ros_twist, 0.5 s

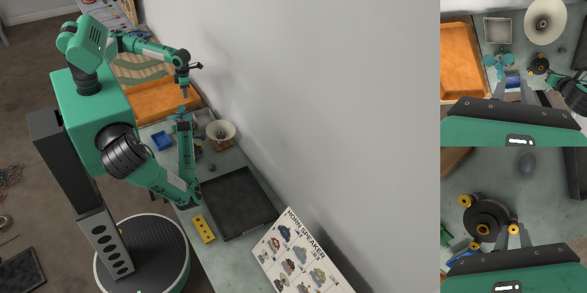R 398 97 875, 1 0 -100, -30 -96 0, 22. L 490 292 1121, 0 1 -100, -26 -96 -1, 31. Base. Camera 32 -954 2183, 31 59 -75, 88 -47 0

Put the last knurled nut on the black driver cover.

right_twist: {linear: {x: 0.002, y: 0.000, z: 0.000}, angular: {x: 0.00, y: 0.01, z: -2.10}}
right_gripper: {position: 0.000}
left_twist: {linear: {x: 0.000, y: 0.000, z: 0.000}, angular: {x: 0.00, y: 0.00, z: 0.00}}
left_gripper: {position: 0.031}
cmd_vel: {linear: {x: 0.000, y: 0.000}, angular: {z: 0.000}}
